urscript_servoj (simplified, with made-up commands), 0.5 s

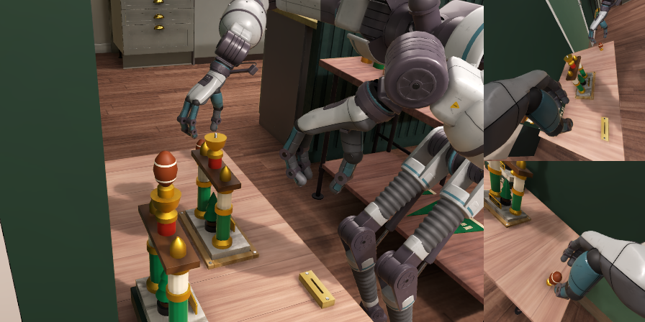R joints 134 74 -117 129 53 -50 55, 628 -280 110, 1 1 -100, 97 25 1, 56, tips 21 19 153, 33 96 154, 9 96 154. L joints 86 70 -34 109 100 -80 -21, 657 360 296, 0 -1 -100, -57 82 0, 37, tips 21 -29 153, 33 -87 154, 9 -87 155. Torso joints 379. Base. Camera 1096 944 698, -39 -79 -47, -91 41 6
right: servoj([2.3387, 1.2894, -2.0453, 2.2512, 0.9189, -0.8731, 0.9602])
right: rq_move(134)
right: set_thumb([0.021, 0.019, 0.153])
right: set_index([0.033, 0.096, 0.154])
right: set_middle([0.009, 0.096, 0.154])
left: servoj([1.4928, 1.2222, -0.5925, 1.9032, 1.7395, -1.3910, -0.3662])
left: rq_move(175)
left: set_thumb([0.021, -0.029, 0.153])
left: set_index([0.033, -0.087, 0.154])
left: set_middle([0.009, -0.087, 0.155])
set_torso([0.379])
set_base([0.000, 0.000, 0.0000])

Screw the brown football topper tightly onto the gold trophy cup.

right: servoj([2.2851, 1.2771, -2.0499, 2.2369, 0.8550, -0.8472, 0.9948])
right: rq_move(144)
right: set_thumb([0.021, 0.024, 0.153])
right: set_index([0.033, 0.095, 0.154])
right: set_middle([0.009, 0.094, 0.154])
left: rq_move(174)
set_base([0.000, 0.000, -0.0003])
